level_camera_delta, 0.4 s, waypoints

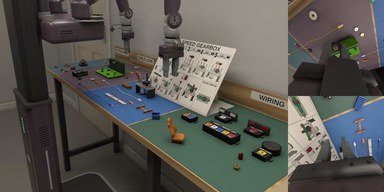R 115 311 1078, -1 100 0, -90 -1 -44, 32. L -103 321 1616, 1 100 2, -6 2 -100, 27. Base. Camera 464, 0 36 93, 100 -1 0

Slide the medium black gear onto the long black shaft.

R570501407500512499500 L537501373499533501495 B500500500
